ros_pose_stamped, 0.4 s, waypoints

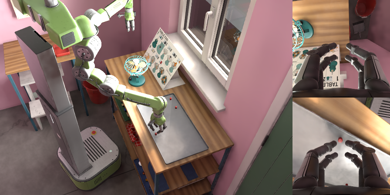R 300 -515 45, 0 0 -100, -16 99 0, 20, tips 18 -18 146, 18 18 146, -18 17 146, -18 -17 147. L 666 193 299, 0 0 -100, 45 89 0, 23, tips 18 19 146, 18 -20 147, -18 -20 146, -18 19 146. Base. Camera -452 -1250 1486, 45 51 -74, 75 -67 0
right_pose: {position: {x: 0.2996, y: -0.5153, z: 0.0454}, orientation: {x: 0.082, y: -0.997, z: -0.001, w: 0.001}}
right_gripper: {position: 0.0203}
right_thumb: {thumb_x: 0.0181, thumb_y: -0.0183, thumb_z: 0.1464}
right_index: {index_x: 0.0184, index_y: 0.0180, index_z: 0.1465}
right_middle: {middle_x: -0.0184, middle_y: 0.0174, middle_z: 0.1463}
right_ring: {ring_x: -0.0184, ring_y: -0.0173, ring_z: 0.1466}
left_pose: {position: {x: 0.6658, y: 0.1934, z: 0.2988}, orientation: {x: 0.232, y: 0.973, z: 0.000, w: 0.001}}
left_gripper: {position: 0.0229}
left_thumb: {thumb_x: 0.0184, thumb_y: 0.0193, thumb_z: 0.1462}
left_index: {index_x: 0.0184, index_y: -0.0196, index_z: 0.1466}
left_middle: {middle_x: -0.0184, middle_y: -0.0198, middle_z: 0.1464}
left_ring: {ring_x: -0.0184, ring_y: 0.0188, ring_z: 0.1464}
base: {forward: 0.0000, left: 0.0000, turn_left: 0.000}

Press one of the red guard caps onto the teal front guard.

right_pose: {position: {x: 0.3002, y: -0.5167, z: 0.0198}, orientation: {x: 0.081, y: -0.997, z: 0.000, w: 0.000}}
right_gripper: {position: 0.0201}
right_thumb: {thumb_x: 0.0181, thumb_y: -0.0183, thumb_z: 0.1459}
right_index: {index_x: 0.0184, index_y: 0.0180, index_z: 0.1462}
right_middle: {middle_x: -0.0184, middle_y: 0.0177, middle_z: 0.1464}
right_ring: {ring_x: -0.0184, ring_y: -0.0174, ring_z: 0.1463}
left_pose: {position: {x: 0.6661, y: 0.1930, z: 0.2987}, orientation: {x: 0.232, y: 0.973, z: 0.000, w: 0.000}}
left_thumb: {thumb_x: 0.0184, thumb_y: 0.0186, thumb_z: 0.1462}
left_index: {index_x: 0.0184, index_y: -0.0204, index_z: 0.1463}
left_middle: {middle_x: -0.0184, middle_y: -0.0200, middle_z: 0.1467}
base: {forward: 0.0001, left: 0.0001, turn_left: 0.000}
